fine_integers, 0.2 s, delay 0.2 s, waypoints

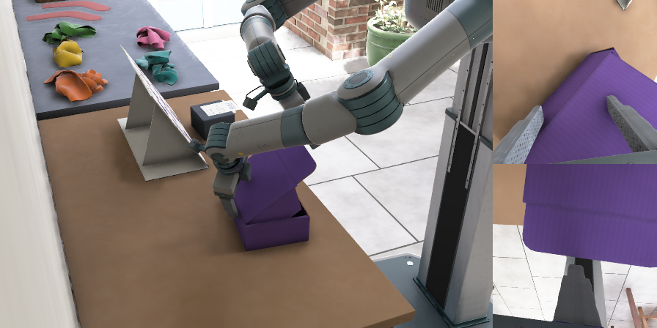R 434 75 223, -47 1 -88, -3 -100 0, 0. L 622 61 95, -24 -44 -86, -50 -70 50, 95. Base. Camera 936 1283 959, -23 -82 -52, -96 27 -1
43371,7494,22315,-30422,391,7615,0,62169,6104,9456,25006,-7797,-1330,9509,0,0,0

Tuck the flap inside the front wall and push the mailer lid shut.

44200,7509,20013,-30446,262,7589,0,62121,6030,9428,25052,-7948,-1343,9520,-6,-1,-3
